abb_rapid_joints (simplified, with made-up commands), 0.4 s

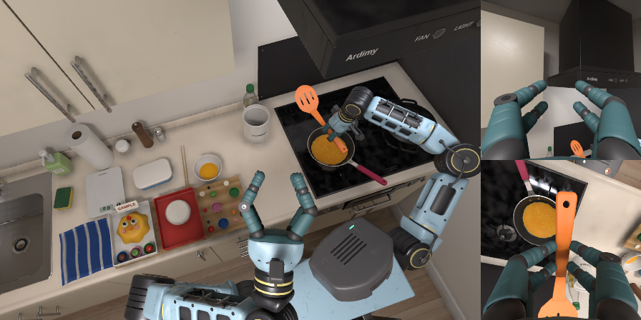R joints 135 46 -122 93 116 -83 -68, 515 -235 1150, 15 5 -99, -29 96 0, 15, tips 19 -12 130, 19 19 131, -19 16 131, -19 -14 130. L joints 153 49 -51 116 -110 82 -27, 217 127 1651, 84 -34 42, -37 -93 0, 41, tips 19 28 131, 19 -28 131, -19 -28 131, -19 28 131. Torso joints 720. Base. Camera 68 213 2061, 44 -9 -89, -30 -95 -5
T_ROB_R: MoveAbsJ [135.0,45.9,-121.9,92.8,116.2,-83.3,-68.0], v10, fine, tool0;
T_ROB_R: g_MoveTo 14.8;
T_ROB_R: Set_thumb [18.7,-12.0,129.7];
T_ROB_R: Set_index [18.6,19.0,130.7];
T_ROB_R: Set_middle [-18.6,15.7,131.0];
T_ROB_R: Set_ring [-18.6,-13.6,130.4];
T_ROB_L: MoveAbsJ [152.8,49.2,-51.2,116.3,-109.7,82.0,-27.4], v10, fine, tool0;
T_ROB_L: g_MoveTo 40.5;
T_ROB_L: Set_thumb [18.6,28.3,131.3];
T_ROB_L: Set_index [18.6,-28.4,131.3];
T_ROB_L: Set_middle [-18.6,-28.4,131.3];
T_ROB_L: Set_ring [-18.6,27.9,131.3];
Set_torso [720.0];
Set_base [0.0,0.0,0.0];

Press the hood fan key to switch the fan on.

T_ROB_R: MoveAbsJ [135.0,46.5,-122.1,92.7,116.1,-83.3,-68.6], v150, fine, tool0;
T_ROB_R: g_MoveTo 0.3;
T_ROB_R: Set_thumb [17.9,14.0,114.7];
T_ROB_R: Set_index [18.6,-23.8,101.8];
T_ROB_R: Set_middle [-18.6,-28.3,98.0];
T_ROB_R: Set_ring [-18.6,26.4,101.4];
T_ROB_L: MoveAbsJ [153.1,48.3,-51.7,116.1,-110.2,82.1,-27.0], v150, fine, tool0;
T_ROB_L: g_MoveTo 40.4;
T_ROB_L: Set_thumb [18.6,28.4,130.5];
T_ROB_L: Set_index [18.6,-28.2,131.4];
T_ROB_L: Set_middle [-18.6,-28.2,131.4];
T_ROB_L: Set_ring [-18.6,28.2,131.4];
Set_base [3.5,-48.0,0.0];
